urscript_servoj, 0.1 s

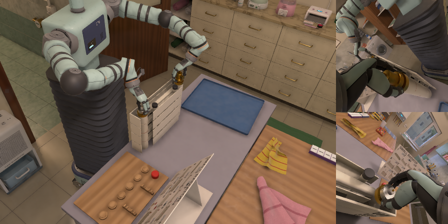R joints 82 63 -89 129 87 -110 157, 416 -209 1102, 0 0 -100, 84 -55 0, 39, tips 12 14 104, 20 66 106, 6 65 105. L joints 74 34 -64 61 149 -105 -54, 494 81 1101, 0 0 -100, 58 81 0, 38, tips 13 -13 105, 21 -64 106, 5 -64 106. Torso joints 406. Base. Camera 821 -1034 1968, -23 68 -69, 93 36 4
servoj([1.4326, 1.0962, -1.5601, 2.2433, 1.5206, -1.9278, 2.7343]) # right
rq_move(131) # right
set_thumb([0.012, 0.014, 0.104]) # right
set_index([0.020, 0.066, 0.106]) # right
set_middle([0.006, 0.065, 0.105]) # right
servoj([1.2939, 0.5873, -1.1193, 1.0610, 2.5999, -1.8301, -0.9475]) # left
rq_move(134) # left
set_thumb([0.013, -0.013, 0.105]) # left
set_index([0.021, -0.064, 0.106]) # left
set_middle([0.005, -0.064, 0.106]) # left
set_torso([0.406])
set_base([0.000, 0.000, 0.0000])

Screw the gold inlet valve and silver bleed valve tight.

servoj([1.3364, 1.2446, -1.4899, 2.3138, 1.2407, -1.5684, 2.1640]) # right
rq_move(111) # right
set_thumb([0.013, 0.009, 0.104]) # right
set_index([0.020, 0.070, 0.106]) # right
set_middle([0.006, 0.069, 0.105]) # right
servoj([1.2316, 0.7371, -1.1113, 1.3329, 2.3587, -1.4448, -0.6557]) # left
rq_move(106) # left
set_thumb([0.013, -0.007, 0.105]) # left
set_index([0.021, -0.070, 0.105]) # left
set_middle([0.005, -0.072, 0.105]) # left
set_torso([0.404])
set_base([0.000, 0.000, 0.0001])
